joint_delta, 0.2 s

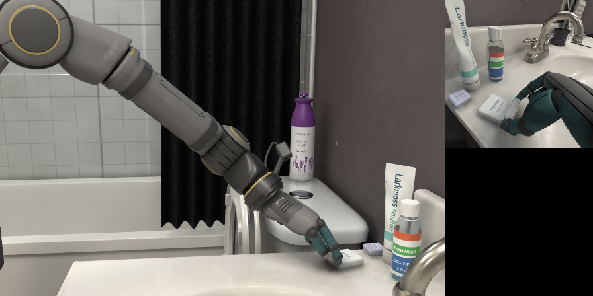R joints -20 55 -1 75 110 -41 -22, 672 96 24, 57 16 -81, 28 -96 1, 22, tips 13 15 104, 13 62 105, 5 37 53. Torso joints 516. Camera 457 -520 313, 9 97 -20, 100 -9 0

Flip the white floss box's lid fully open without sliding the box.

R554562593335623358225485t501516497i502484496m500500500
